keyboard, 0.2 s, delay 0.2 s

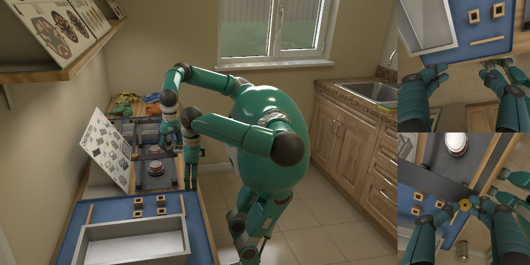R -120 589 1050, 0 100 0, 80 -1 60, 14, tips 0 -16 144, 12 17 146, -12 15 146. L -27 575 811, 0 100 -1, 10 1 100, 57, tips 0 38 145, 12 -37 147, -12 -37 147. Base. Camera 775, -1 43 90, 100 1 0

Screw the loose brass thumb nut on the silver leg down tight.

R> w1 e25 x14
